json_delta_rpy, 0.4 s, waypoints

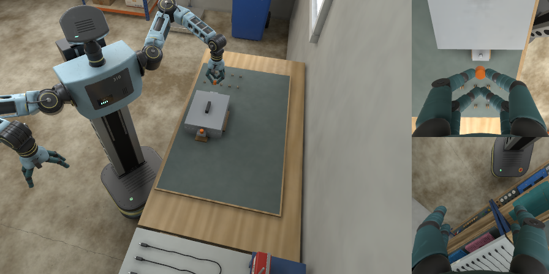R 292 -366 235, 0 0 -100, 0 100 0, 112, tips 19 -66 131, 19 66 131, -19 66 131, -19 -66 131. L 200 529 136, 0 0 -100, -79 -62 0, 13, tips 19 14 130, 19 -15 130, -19 -5 130, -19 6 130. Base. Camera 1063 -238 1135, -47 38 -80, 62 78 1

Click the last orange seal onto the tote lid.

{"right": {"position": {"x": 4.9, "y": -4.8, "z": -3.3}, "rotation": {"roll": 0.2, "pitch": 0.2, "yaw": 0.0}}, "left": {"position": {"x": 4.6, "y": -4.5, "z": 1.4}, "rotation": {"roll": 0.3, "pitch": 0.3, "yaw": 0.0}, "grip": 0.00, "thumb": {"thumb_x": 0.0, "thumb_y": -10.8, "thumb_z": -4.5}, "index": {"index_x": 0.0, "index_y": 16.1, "index_z": -7.4}, "middle": {"middle_x": 0.0, "middle_y": 14.3, "middle_z": -8.2}, "ring": {"ring_x": 0.0, "ring_y": -14.6, "ring_z": -8.2}}, "base": {"forward": 1.3, "left": -1.6, "turn_left": 0.0}}
